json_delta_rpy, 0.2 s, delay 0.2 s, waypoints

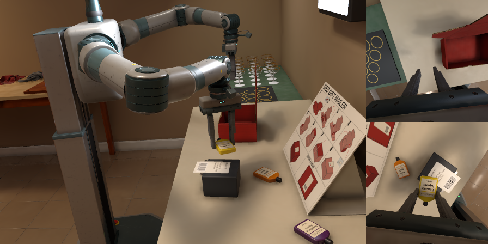R 468 -362 130, -1 0 -100, -99 -14 1, 55. L 625 233 202, 0 1 -100, -26 -97 -1, 41. Base. Camera 321 -1438 632, 2 93 -36, 99 -6 -11

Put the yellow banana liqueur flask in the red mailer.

{"right": {"position": {"x": 20.5, "y": 121.6, "z": 1.1}, "rotation": {"roll": 0.1, "pitch": 0.1, "yaw": 19.8}, "grip": 0.37}, "left": {"position": {"x": 0.5, "y": 0.7, "z": -0.1}, "rotation": {"roll": -0.1, "pitch": 0.0, "yaw": 0.0}}, "base": {"forward": -0.5, "left": 0.3, "turn_left": 0.0}}
